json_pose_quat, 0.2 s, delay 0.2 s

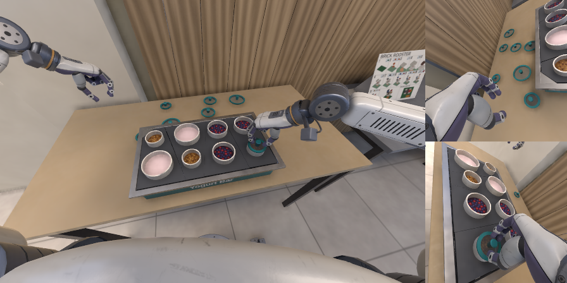R 448 -140 146, 0 2 -100, 42 91 2, 27, tips 15 26 124, 23 68 125, 6 68 125, -10 40 65, -22 40 57. L 561 438 235, -1 0 -100, -78 63 0, 33, tips 15 -22 124, 23 -70 126, 6 -71 125, -10 -40 66, -22 -39 60. Base. Camera 126 5 536, 62 4 -78, 6 -100 0
{"right": {"position": [0.448, -0.140, 0.146], "rotation": [0.000, -0.216, -0.976, -0.008], "gripper": 0.027, "thumb": [0.015, 0.026, 0.124], "index": [0.023, 0.068, 0.125], "middle": [0.006, 0.068, 0.125], "ring": [-0.010, 0.040, 0.065], "little": [-0.022, 0.040, 0.057]}, "left": {"position": [0.561, 0.438, 0.235], "rotation": [0.004, 0.431, -0.903, 0.001], "gripper": 0.033, "thumb": [0.015, -0.022, 0.124], "index": [0.023, -0.070, 0.126], "middle": [0.006, -0.071, 0.125], "ring": [-0.010, -0.040, 0.066], "little": [-0.022, -0.039, 0.060]}, "base": [0.000, 0.000, 0.000]}

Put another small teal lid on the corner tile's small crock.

{"right": {"position": [0.459, -0.156, 0.179], "rotation": [-0.001, -0.240, -0.971, -0.009], "gripper": 0.033, "thumb": [0.015, 0.023, 0.124], "index": [0.023, 0.071, 0.125], "middle": [0.006, 0.071, 0.125], "ring": [-0.010, 0.040, 0.066], "little": [-0.021, 0.039, 0.059]}, "left": {"position": [0.559, 0.412, 0.157], "rotation": [-0.002, 0.443, -0.897, -0.001], "index": [0.024, -0.071, 0.125], "little": [-0.021, -0.039, 0.060]}}
